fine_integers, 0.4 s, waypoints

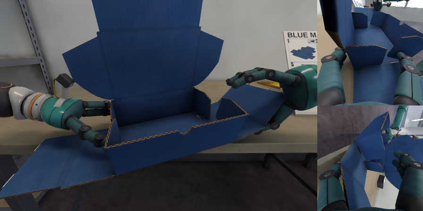R 448 -183 862, 7 91 -41, 3 41 91, 105, tips 0 -59 147, 12 63 147, -12 62 147. L 460 96 822, 5 -97 -26, -100 -6 0, 116, tips 0 72 145, 12 -55 151, -12 -66 149. Base. Head 0 22. Camera 192 0 972, 93 0 -37, 0 -100 0
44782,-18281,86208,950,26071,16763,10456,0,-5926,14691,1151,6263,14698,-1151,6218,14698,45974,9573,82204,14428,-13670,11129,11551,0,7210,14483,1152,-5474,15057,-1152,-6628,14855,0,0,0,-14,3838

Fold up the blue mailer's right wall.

45951,-21250,85695,246,26245,17031,10628,0,-6098,14583,1151,6297,14691,-1152,6253,14691,45987,9536,82245,14407,-13670,11084,7054,0,4227,15077,1152,-4630,15081,-1152,-4102,14886,0,0,-1,-17,3837
